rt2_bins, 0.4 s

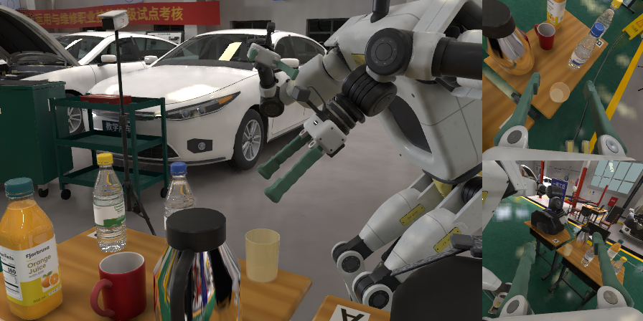R 435 -35 1176, -5 99 -16, 91 11 39, 124. L 526 418 975, 70 -8 -71, -4 -100 8, 96. Camera 670 1153 1226, -11 -96 -27, -99 12 1

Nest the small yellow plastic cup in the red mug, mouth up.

0 128 128 128 128 128 128 0 137 116 89 140 124 123 69
